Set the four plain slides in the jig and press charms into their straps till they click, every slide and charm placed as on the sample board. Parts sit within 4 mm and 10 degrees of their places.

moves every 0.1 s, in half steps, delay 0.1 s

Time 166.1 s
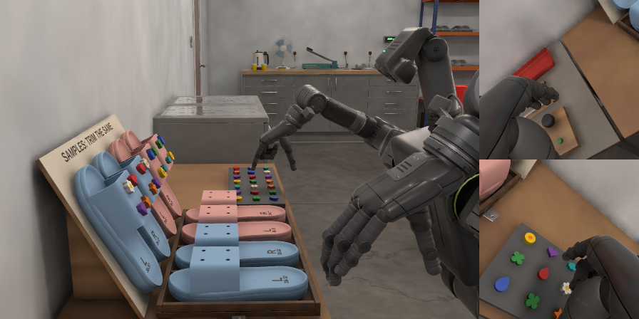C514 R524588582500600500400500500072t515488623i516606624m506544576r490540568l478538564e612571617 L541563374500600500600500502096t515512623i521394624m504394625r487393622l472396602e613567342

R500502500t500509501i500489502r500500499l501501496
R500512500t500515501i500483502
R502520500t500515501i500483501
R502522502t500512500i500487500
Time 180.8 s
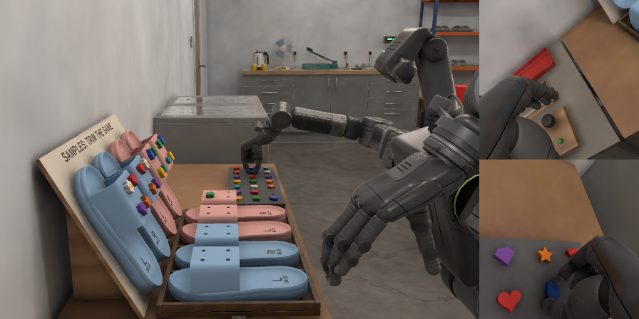C514 R509605638499600500419499559008t515530625i515562626m507544575r490541566l478539560e607569617 L541563374500600500600500502096t515512623i521394624m504394625r487393622l472396602e613567342

Rr500500497
Rt500510498i501490497m500500497l501500497
Rt501510498m500500497r500500497l500500497
Rm500500497r500500497
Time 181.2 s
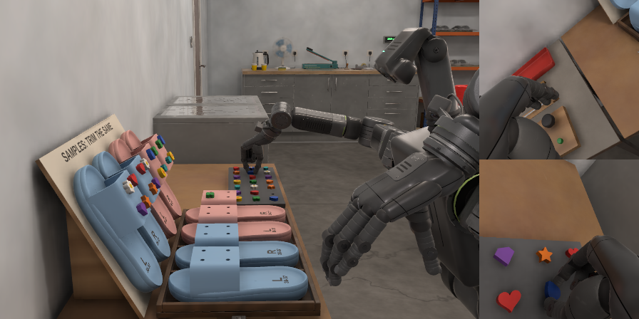C514 R509605638499600500419500559007t515531624i515561626m507544572r490541563l479539557e607569617 L541563374500600500600500502096t515512623i521394624m504394625r487393622l472396602e613567342

R502498498
R502490498m500500497r500500497l501501498
R500476496
R497460488
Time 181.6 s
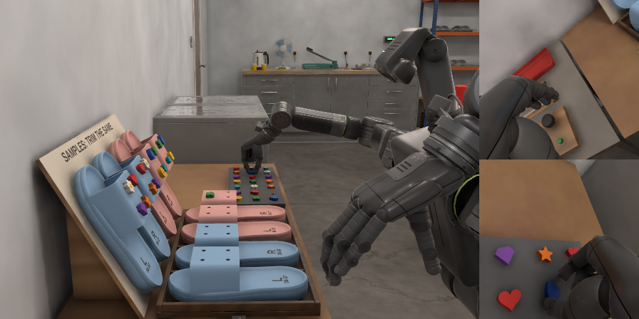C514 R510605638500600500419500559006t515531625i515561626m507544569r490541560l479540555e607569617 L541563374500600500600500502096t515512623i521394624m504394625r487393622l472396602e613567342

R494450473500502500500m500500497r500501498l500501498
R484454443500504500500
R476464414500506500500
R473472398500506498500
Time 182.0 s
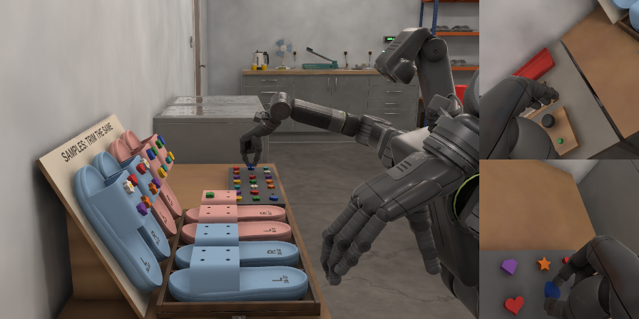C514 R508596632500600500420500560007t515531625i515561626m507544565r490541558l479541552e604568618 L541563374500600500600500502096t515512623i521394624m504394625r487393622l472396602e613567342

R472474394500506498500
R472472396500506500500
R474474396500506500500
R474474396500506500500e433472489
